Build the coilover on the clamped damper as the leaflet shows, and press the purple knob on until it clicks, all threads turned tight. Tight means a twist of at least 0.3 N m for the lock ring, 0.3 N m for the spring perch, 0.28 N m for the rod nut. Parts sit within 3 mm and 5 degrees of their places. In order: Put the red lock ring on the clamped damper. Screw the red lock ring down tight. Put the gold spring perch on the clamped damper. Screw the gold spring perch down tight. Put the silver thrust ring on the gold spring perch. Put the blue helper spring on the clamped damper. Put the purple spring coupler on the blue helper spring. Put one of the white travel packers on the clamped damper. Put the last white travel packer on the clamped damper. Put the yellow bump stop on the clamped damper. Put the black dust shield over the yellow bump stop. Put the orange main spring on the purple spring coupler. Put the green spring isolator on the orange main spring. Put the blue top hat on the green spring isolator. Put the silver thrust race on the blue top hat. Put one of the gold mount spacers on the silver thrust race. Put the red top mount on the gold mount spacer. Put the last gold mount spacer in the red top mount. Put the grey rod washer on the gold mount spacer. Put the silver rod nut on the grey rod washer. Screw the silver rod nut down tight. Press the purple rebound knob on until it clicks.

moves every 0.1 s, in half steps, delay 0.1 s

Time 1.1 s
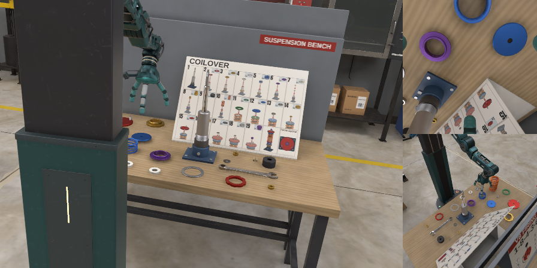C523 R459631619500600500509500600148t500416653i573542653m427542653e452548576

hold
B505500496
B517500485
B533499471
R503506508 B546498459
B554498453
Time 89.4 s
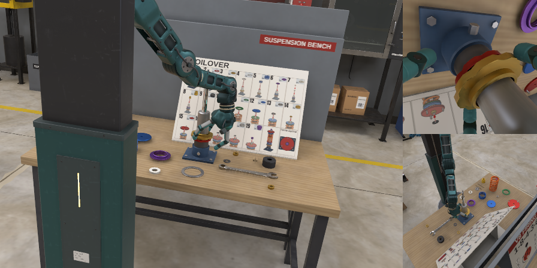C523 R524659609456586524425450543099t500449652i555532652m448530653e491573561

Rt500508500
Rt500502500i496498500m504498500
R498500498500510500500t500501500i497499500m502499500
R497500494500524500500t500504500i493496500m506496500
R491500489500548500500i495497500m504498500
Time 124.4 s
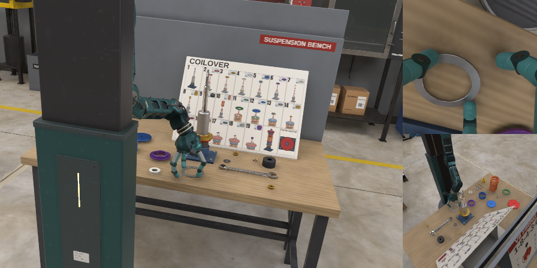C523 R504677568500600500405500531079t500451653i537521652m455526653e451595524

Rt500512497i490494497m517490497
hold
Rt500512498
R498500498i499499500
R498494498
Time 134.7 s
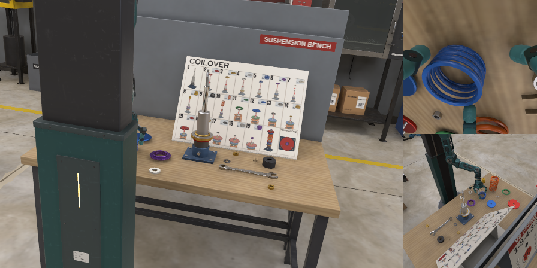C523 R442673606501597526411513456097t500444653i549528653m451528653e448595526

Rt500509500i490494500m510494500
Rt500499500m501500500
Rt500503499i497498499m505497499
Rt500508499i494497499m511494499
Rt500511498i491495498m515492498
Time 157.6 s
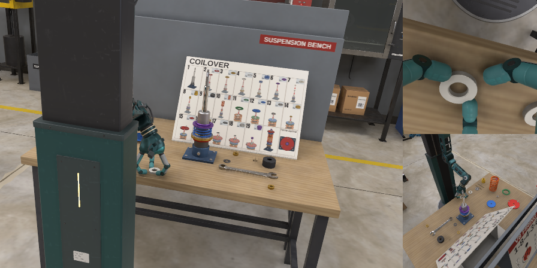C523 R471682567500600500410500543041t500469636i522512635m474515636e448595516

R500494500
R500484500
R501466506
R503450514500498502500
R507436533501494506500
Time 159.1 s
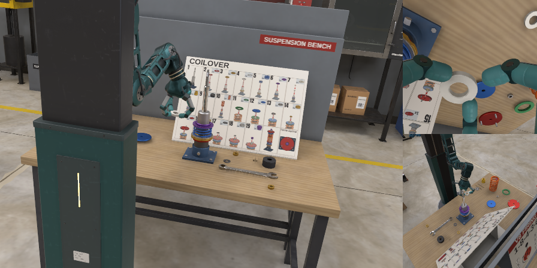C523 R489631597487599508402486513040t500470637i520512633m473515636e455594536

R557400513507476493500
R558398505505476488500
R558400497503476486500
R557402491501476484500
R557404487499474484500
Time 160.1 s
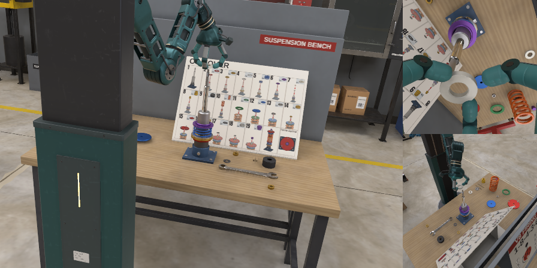C523 R516585604501600504406502465040t500470637i520512633m473515636e476581561

R504500524494490499500
R499504508498496500500
hold
hold
hold
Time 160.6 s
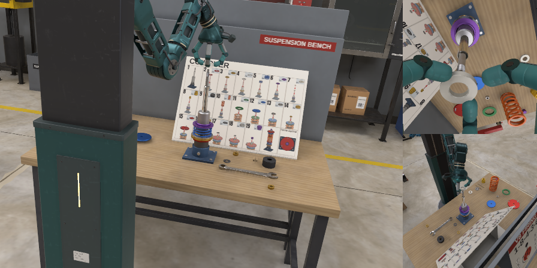C523 R517585608500600499409500459040t500470637i520512633m473515636e478578565

R500500502
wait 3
R500500500
hold
hold
R500506500
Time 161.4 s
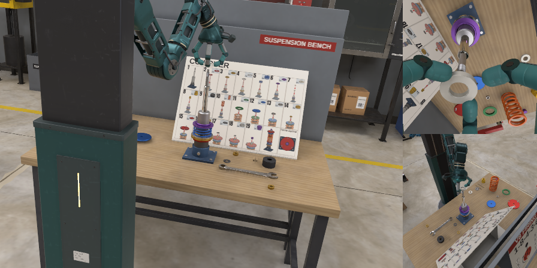C523 R517585608500600500409500459040t500470637i520512633m473515636e478578565

R500516500
R500534500
R500550498
R500564498
R500568500502500500500
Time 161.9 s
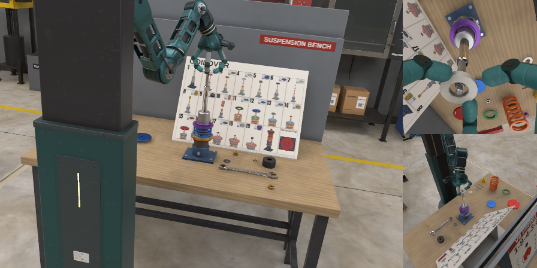C523 R517594608500600499409500459040t500470637i520512633m473515636e475581562

R500562500504500500500
R500552498506500499500
R500538498512500497500
R500526500520500498500
R500516500528500497500
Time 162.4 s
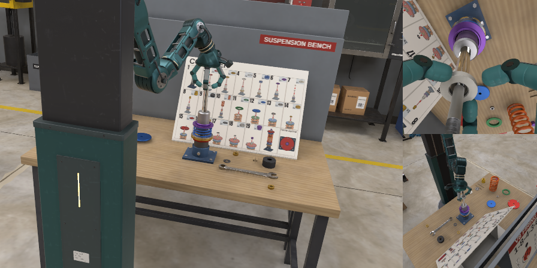C523 R517607608501600506409503459040t500470637i520512633m473515636e470586553

R500512498534500497500
R500512498536500497500
R500514500532500497500
R500524500526500496500
R500538500518500498500
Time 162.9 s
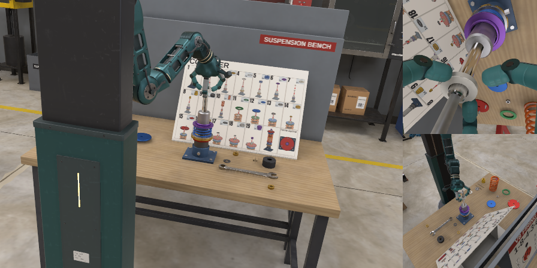C523 R517611609503595533409516461040t500470637i520512633m473515636e463592539

R500558500
R500572500502500498500
R500572500
R498564500
R500544500
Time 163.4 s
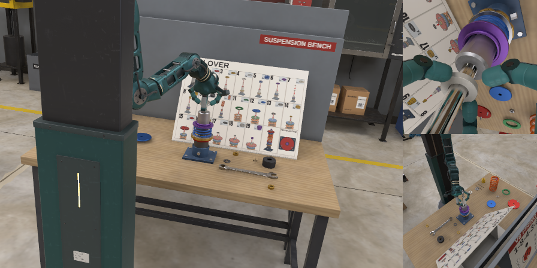C523 R517627609504591540409520463040t500470637i520512633m473515636e457594531

R500524500
hold
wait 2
Rt500503498m503498499
Rt500499500m501500500
Ri501501500m499500500
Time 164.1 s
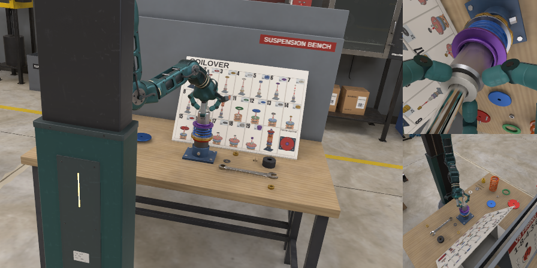C523 R517631609504591541410521463040t500470637i520512633m473515636e456594530

Rt500498500i502501500m499501500
R500502502t500498500i503502500m498501502
Rt500498501i503502500m498501503
Rt500495506i507504507m495503508
Rt500497504i508504508m498501504
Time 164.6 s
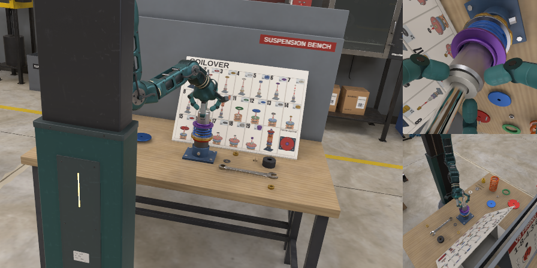C523 R517632609504591541410521463046t500467637i523513633m470517639e456594530

Rt500499502m499500501
Ri504502503
hold
hold
Rt500499501
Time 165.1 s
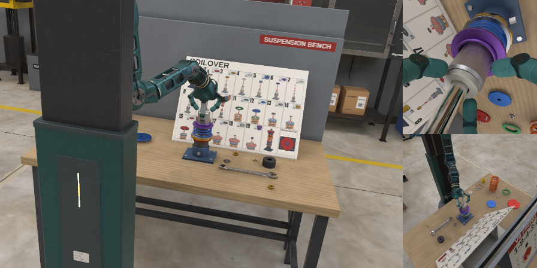C523 R517632609504591541410521463055t500465641i530518641m469518642e456594530

hold
hold
R499496490
R498488478
R496476459
R491470445500500502500t500501499m501500500
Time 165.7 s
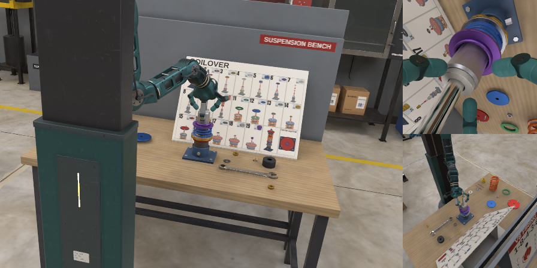C523 R517630606504591541410521463056t500464642i531518642m468518642e455595529

R479476442497500506500i500500499m501499499
R465490447495498510500
R443514465492498517500
R423536483488498523500
R408546500486498525500
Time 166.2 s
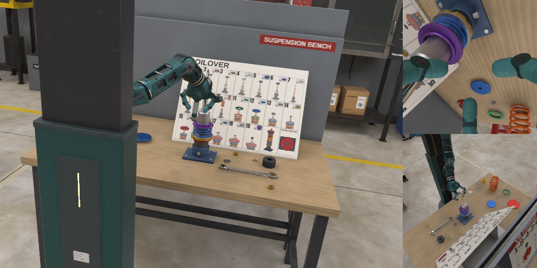C523 R507628593495593537408511462054t500465641i531518641m470518641e448595522

R401552505484500525500
R399552507482500522500
R399552503480502520500
R400552497478504516500
R401552489477504512500
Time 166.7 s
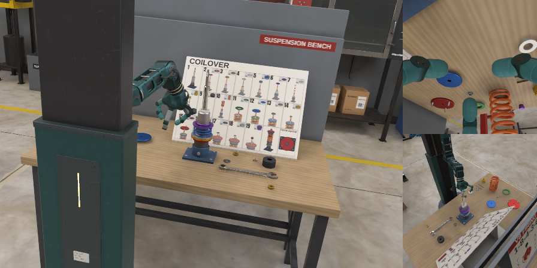C523 R480642593477595522408486463054t500465641i531518641m470518641e446595517

R402552479475506506500
R402554469476508500500
R409554458479510492500
R420552451481510484500
R436548448488510477500
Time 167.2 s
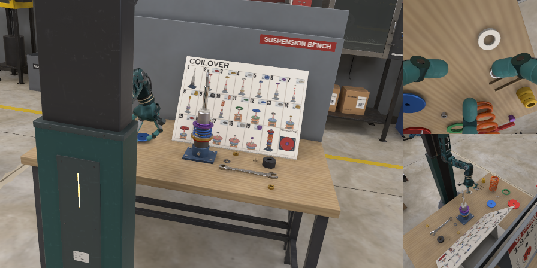C523 R457655586478597504406480472054t500465641i531518641m470518641e449594513

R452540451494508473500
R471528463498506476500
R484518476499502484500
R493508489501500492500
R498502498500500498500
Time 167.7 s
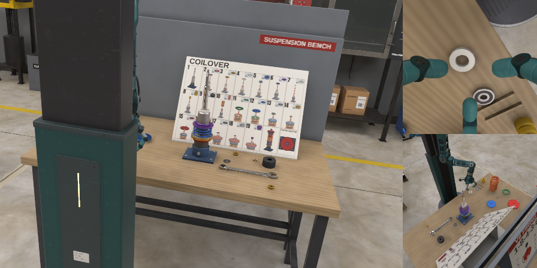C523 R446665574500600500402500479054t500465641i531518641m470518641e454594511

hold
hold
R500512500
R500526500
R500542500
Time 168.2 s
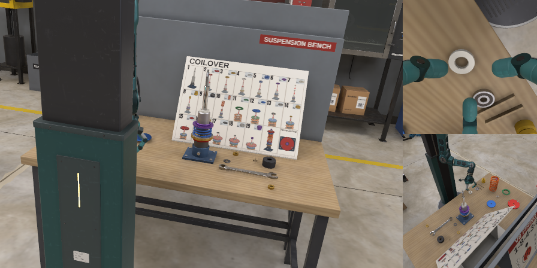C523 R446666574500600500402500479054t500465641i531518641m470518641e454594511

R498552500
R498552500
R500544500
R500532500
R500520500
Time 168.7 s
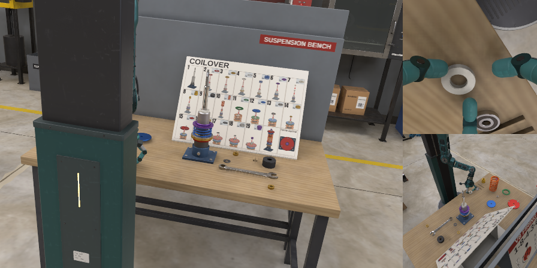C523 R446679574500600500402500479054t500465641i531518641m470518641e452595515

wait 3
Rt500499501
R500502498
hold
hold
R500508498t500506496i495497496m504497496
R502512496t500511496i490494496m509495496
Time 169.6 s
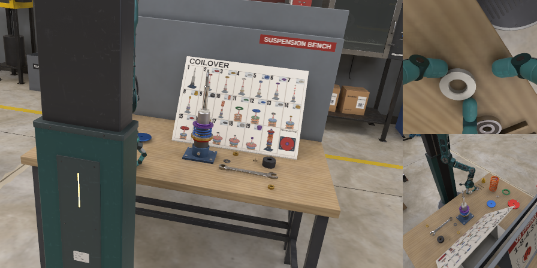C523 R446680574500600500402500479054t500465641i531518641m470518641e452595516

R500512498t500502499i498499499m502499499
Rt500501500i498499500m503498500
Rt500501500i499499500m505497500
R500506498m505497499
Rt500505497i496498496m506496496
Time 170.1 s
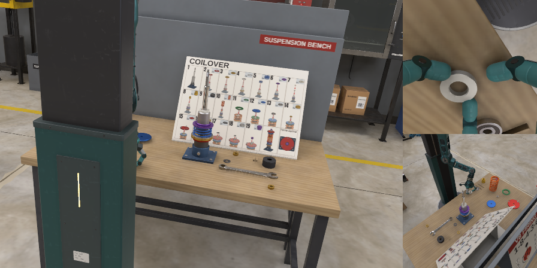C523 R446681574500600501402500479045t500468638i525514638m473516638e452595516

hold
Rt500507497i496498496m507496496
hold
hold
R500496498
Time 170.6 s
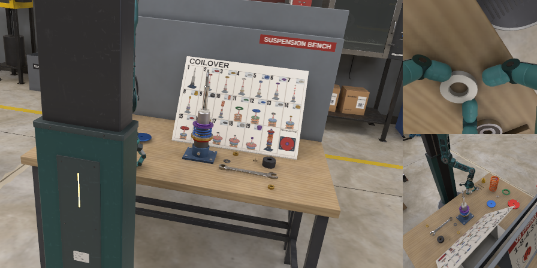C523 R446682574500600501402500479040t500469636i520512633m473516636e452595516

R500484500
R501462508498500502500
R502440520
R504426543500502504500
R508416563501502508500
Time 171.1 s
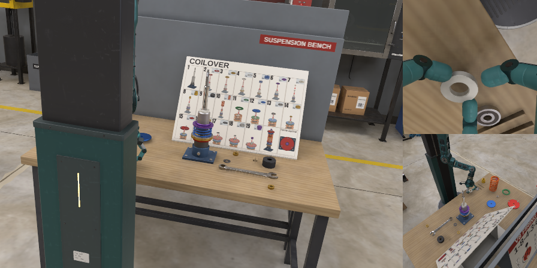C523 R446674576499600499402499479039t500470636i519511633m473516637e452595514

R517412576501500510500
R527410581501498508500
R537408576501498506500
R546406568503498506500
R557406559504496504500
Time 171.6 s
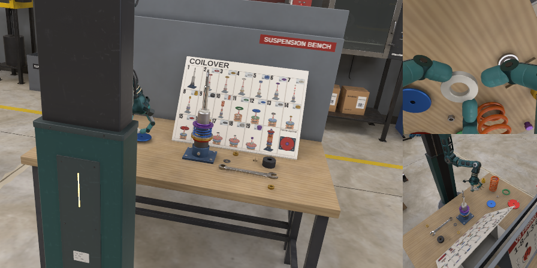C523 R452651595491600501403492479039t500470636i519511633m473516637e449595525

R564404550506494503500
R569404540506494499500
R573404531506494497500
R578406521504494496500
R579406511505494494500
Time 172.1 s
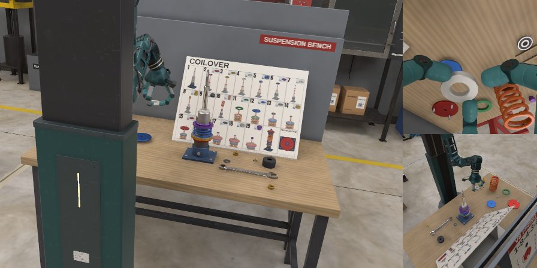C523 R469625608489599505404491474039t500470636i519511633m473516637e451593540

R582406502507492493500
R583408492507492489500
R584410482505492486500
R584412478501492486500
R588422482497492488500
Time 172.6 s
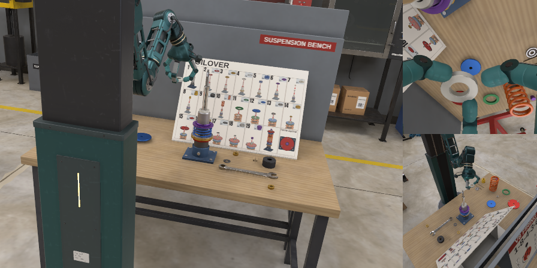C523 R491600607496599510406500467039t500470636i519511633m473516637e460589552

R589434492493492491500
R586458508488492497500
R576476521486492501500
R552492519488494503500
R527500511494498501500
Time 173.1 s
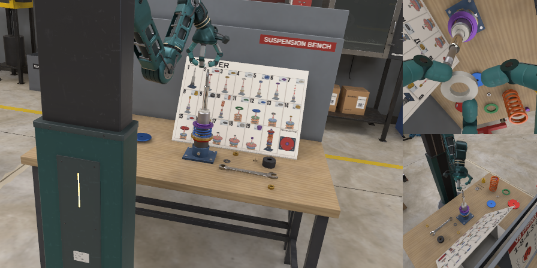C523 R514585607501600503408502460039t500470636i519511633m473516637e475580564

R508504503
R500502500500500500500
hold
hold
R500508502
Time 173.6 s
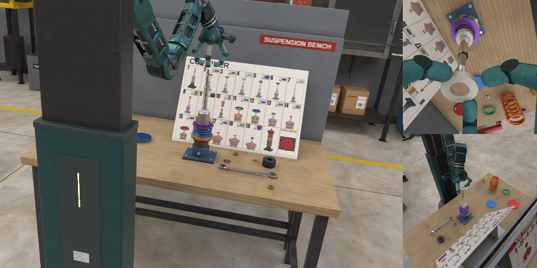C523 R517585608499600500409499459039t500470636i519511633m473516637e478578565

R500518502
R500534500
R500550498502500498500
R500562500
R500566500
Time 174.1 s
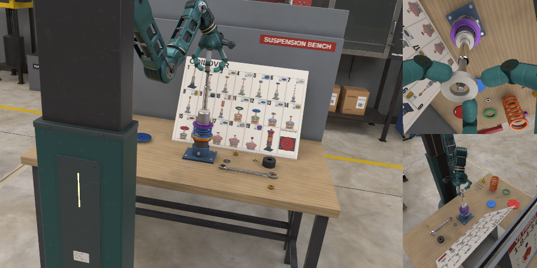C523 R518592608500600500409500459039t500470636i519511633m473516637e475581562

R500560500502500500500
R500550500506500499500m508497496
R500536500514500497500m508497496
R498524498520500498500m508497496
R500516498528500497500m508497496
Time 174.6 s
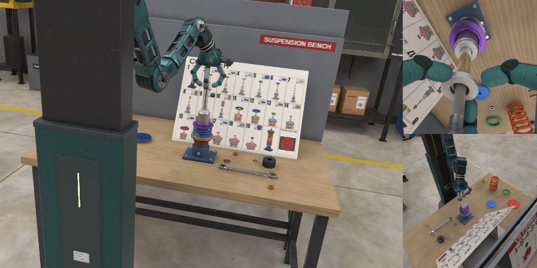C523 R518606608500600503409502459039t500470637i519511633m473516637e470586553

R500514498532500497500m508497496
R500512500534500497500m508497496
R500512500534500497500m508497496
R500520500528500497500i500500501m508497497
R500532500518500498500m508497497
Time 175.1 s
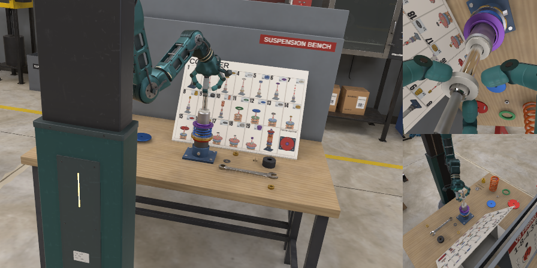C523 R518610609503594533409516461039t500470637i519511633m473516637e463592539

R500552500510500499500m508497497
R500566500m508497497
R500568500m509497497
R500560500m509497497
R500540500m509497497
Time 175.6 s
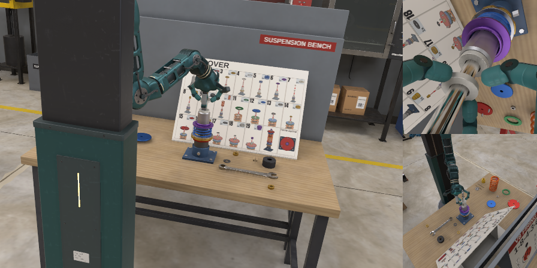C523 R518624609504591542409521463039t500470637i520511634m473516637e457594531

R500522500m509497496
Rm509497496
Rm509497496
Rm509497496
Rm509497496
Rt500504499m508498497
Rt500499504i506504507m503501504
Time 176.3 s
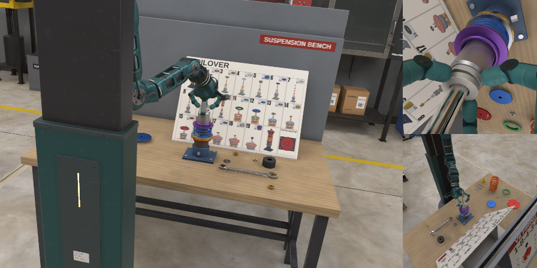C523 R518630609504591542409521463039t500470637i520511634m473516637e456594530

Rt500481514i522513517m486509514
Rt500459517i541524519m466520517
Rt500452511i546527511m457525511
Rt500469503
Rt500483498
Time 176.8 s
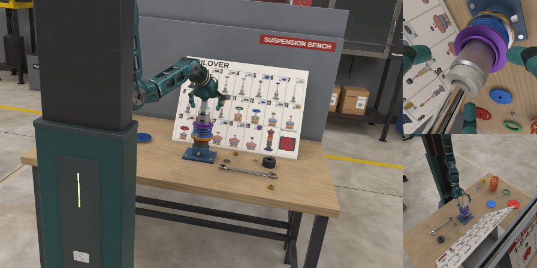C523 R518630609504591542409521463114t500433655i556532655m444532655e456594530

Rt500493498i506503498m494504498
Ri502501499
R500500498
R499494490t500499500
R496486478
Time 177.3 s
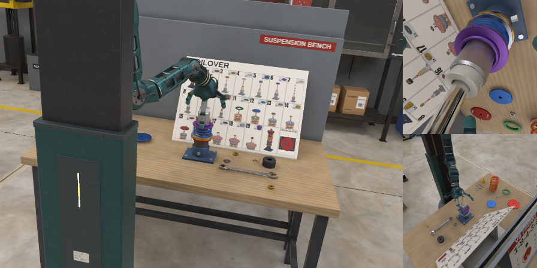C523 R518629609504591542409521463148t500416652i572542652m428542652e456594530

R494476457
R489468443t500504500i497498500m503498500
R473468441498498502500t500510500i492495500m508496500
R455474448498494504500t500512500i489494500m511494500
R427484459495490508500t500510500i489494500m510494500
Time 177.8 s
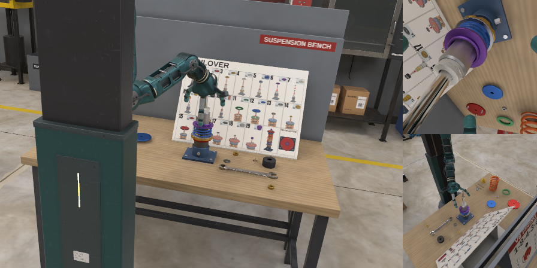C523 R515623598504591541410521463144t500420653i569540652m431540653e451595524

R405492467493486511500t500507500i490494500m510494500
R392496470491484511500t500505500i489494500m510494500
R390498470491484513500t500505500i489494500m510494500
R392504474491486513500t500506500i489494500m510494500
R397512487489486513500t500508500i489494500m510494500
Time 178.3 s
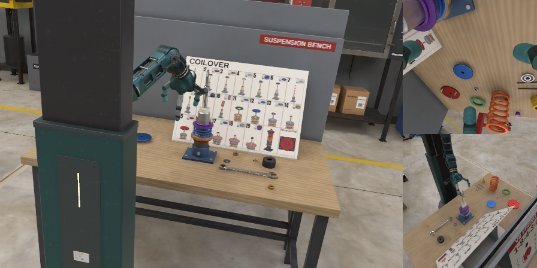C523 R490620588492593536413511451110t500433653i552530652m447531652e441594512

R401528507489486511500t500509500i489494500m510494500
R403544525489486511500t500509500i489494500m510494500
R403552533489486507500t500509500i490494500m510494500
R400554535492486503500t500509500i491495500m510494500
R397554529494486501500t500509500i496498500m504497500
